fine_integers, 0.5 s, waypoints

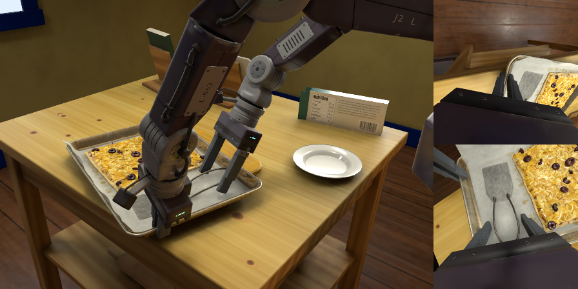R 557 129 45, 18 44 -88, 93 -38 1, 78. L 523 324 41, 33 -18 -93, 89 -26 37, 10. Camera 61 715 535, 57 -68 -47, -76 -64 1
55693,12864,4453,-23295,-15708,-5948,7802,52348,32355,4066,22375,16579,2277,978

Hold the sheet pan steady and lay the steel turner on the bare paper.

55396,11971,6430,-23290,-15740,-5799,7787,52106,32297,4456,22416,16646,2120,3778
